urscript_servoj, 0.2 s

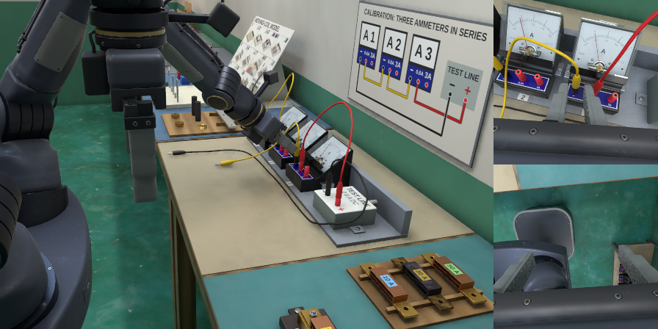R joints 6 -20 10 109 -17 92 3, 259 -282 283, 0 0 -100, 0 -100 0, 110. L joints -48 51 -55 105 -29 -5 52, 617 183 93, 74 14 -66, 17 -98 -1, 20. Torso joints 444. Base. Camera 234 -734 479, 27 87 -40, 96 -28 3
servoj([0.0974, -0.3448, 0.1726, 1.9036, -0.2906, 1.6002, 0.0599]) # right
rq_move(0) # right
servoj([-0.8331, 0.8953, -0.9656, 1.8281, -0.4982, -0.0882, 0.9138]) # left
rq_move(210) # left
set_torso([0.444])
set_base([0.000, 0.000, 0.0000])

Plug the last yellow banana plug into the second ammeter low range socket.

servoj([-0.8790, 0.7696, -0.9416, 1.8663, -0.5382, 0.0315, 0.8734]) # left
set_base([0.000, 0.000, -0.0002])
